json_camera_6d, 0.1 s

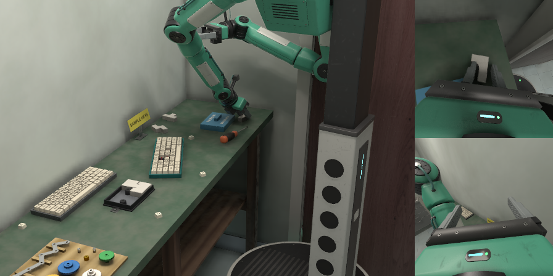R -54 -389 1952, -90 20 -39, -44 -32 84, 110. L 153 -98 2158, 49 45 75, 73 26 -63, 35. Camera 801, -1 -92 -40
{"right": {"position": [-0.054, -0.389, 1.952], "rotation": [-0.045, -0.926, -0.374, -0.437, -0.318, 0.841], "gripper": 0.110}, "left": {"position": [0.153, -0.098, 2.158], "rotation": [0.476, -0.857, 0.199, 0.730, 0.259, -0.633], "gripper": 0.035}}

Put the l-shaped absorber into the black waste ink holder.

{"right": {"position": [-0.054, -0.389, 1.952], "rotation": [-0.047, -0.926, -0.375, -0.437, -0.319, 0.841], "gripper": 0.110}, "left": {"position": [0.154, -0.098, 2.158], "rotation": [0.476, -0.857, 0.199, 0.730, 0.259, -0.633], "gripper": 0.018}}
